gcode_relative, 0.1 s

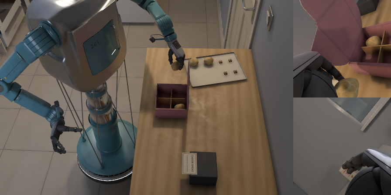R 223 -376 137, 98 12 15, 11 -99 8, 96, tips 15 -12 123, 21 106 124, 4 106 125. L 351 261 115, -1 -7 -100, -99 16 0, 27, tips 15 -17 124, 15 -74 125, 6 -44 65. Base. Camera 987 -801 1309, -41 51 -76, 82 57 -5

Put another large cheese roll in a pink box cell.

T2 G91 G1 X2.8 Y-22.3 Z0.4 A0.0 B0.0 C0.0 S12.2
